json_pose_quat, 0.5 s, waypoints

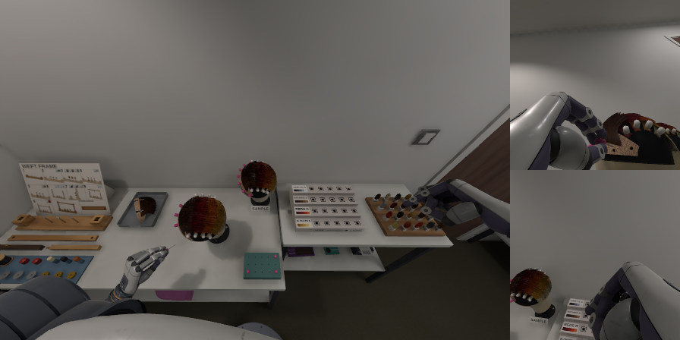R 439 -284 522, 18 62 -76, 96 5 27, 0, tips 21 44 81, 18 48 125, 6 44 75, -10 40 66, -22 39 59. L 273 377 245, 90 -42 -15, -15 4 -99, 3, tips 15 -36 124, 24 -54 125, 7 -54 126, -10 -43 56, -22 -42 51. Base. Head 13 44. Camera 130 19 857, 70 17 -70, 23 -97 0
{"right": {"position": [0.439, -0.284, 0.522], "rotation": [0.146, -0.615, -0.708, -0.314], "gripper": 0.000, "thumb": [0.021, 0.044, 0.081], "index": [0.018, 0.048, 0.125], "middle": [0.006, 0.044, 0.075], "ring": [-0.010, 0.040, 0.066], "little": [-0.022, 0.039, 0.059]}, "left": {"position": [0.273, 0.377, 0.245], "rotation": [0.343, -0.416, 0.634, -0.555], "gripper": 0.003, "thumb": [0.015, -0.036, 0.124], "index": [0.024, -0.054, 0.125], "middle": [0.007, -0.054, 0.126], "ring": [-0.010, -0.043, 0.056], "little": [-0.022, -0.042, 0.051]}, "base": [0.000, 0.000, 0.000], "head": [0.233, 0.769]}

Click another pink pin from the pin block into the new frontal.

{"right": {"position": [0.440, -0.284, 0.521], "index": [0.017, 0.048, 0.125], "middle": [0.006, 0.043, 0.075]}, "left": {"position": [0.303, 0.376, 0.245], "rotation": [0.353, -0.414, 0.610, -0.575], "gripper": 0.000, "thumb": [0.015, -0.045, 0.122], "index": [0.023, -0.051, 0.124], "middle": [0.006, -0.048, 0.124], "little": [-0.021, -0.041, 0.052]}}
